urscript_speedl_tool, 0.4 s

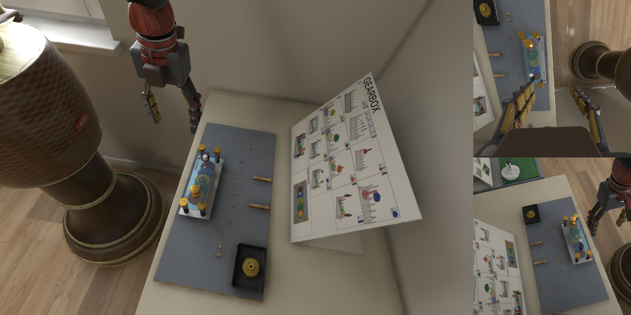R -121 388 376, 0 100 0, -99 0 16, 80. Base. Camera 606, 5 82 57, 100 -6 0

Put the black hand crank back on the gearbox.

halt
